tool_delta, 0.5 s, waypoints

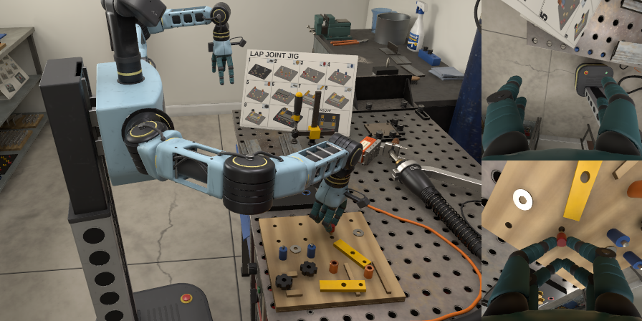R 210 718 855, -8 99 7, -63 0 -78, 10, tips 18 -13 130, 19 13 130, -19 6 128, -19 -5 128. L -74 570 1525, 0 100 0, 27 0 -96, 112, tips 19 66 131, 19 -66 131, -19 -66 131, -19 66 131. Base. Camera 777, -1 53 85, 100 1 0

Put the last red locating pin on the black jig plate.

R367487497492500433490t500511496i500482492m500490495r500510495 L500500500500500500500 B500500500
